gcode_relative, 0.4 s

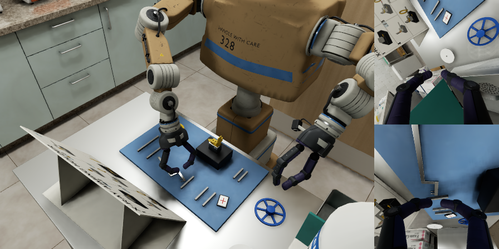R 472 66 44, 12 40 -91, -96 29 0, 14, tips 0 -16 130, 0 14 130. L 432 353 217, 66 -14 -74, -60 49 -63, 17, tips 0 17 146, 0 -16 146. Base. Camera 864 452 768, -53 -49 -69, -68 74 0

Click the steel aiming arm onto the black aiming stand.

T1 G91 G1 X-0.2 Y-1.2 Z1.3 A0.0 B0.0 C0.0 S19.0
T1 M100 (thumb) 0.0 -1.1 -0.2
T2 G91 G1 X0.0 Y0.0 Z0.0 A0.0 B0.0 C0.0 S16.1
